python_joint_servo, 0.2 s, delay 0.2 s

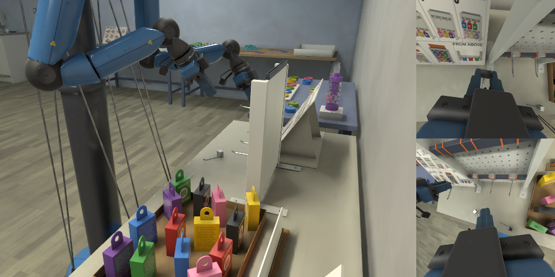R joints -32 -29 141 0 -75 31, 336 -58 1068, 52 32 -80, 10 -95 -31, 0. L joints 2 -10 112 14 -72 -27, 483 179 974, 50 -21 -84, -41 -91 -1, 23. Torso joints 833. Base. Camera 458 -1006 1301, -13 92 -38, 99 14 0
right.servo_j([-0.557, -0.505, 2.460, -0.004, -1.304, 0.540])
right.gripper.move(0.000)
left.servo_j([0.038, -0.173, 1.951, 0.248, -1.259, -0.476])
left.gripper.move(0.023)
torso.move(0.833)
base.move(0.000, 0.000, 0.000)

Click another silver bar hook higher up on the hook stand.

right.servo_j([-0.556, -0.506, 2.460, -0.004, -1.304, 0.539])
left.servo_j([-0.163, -0.138, 2.182, 0.101, -1.476, -0.194])
left.gripper.move(0.010)
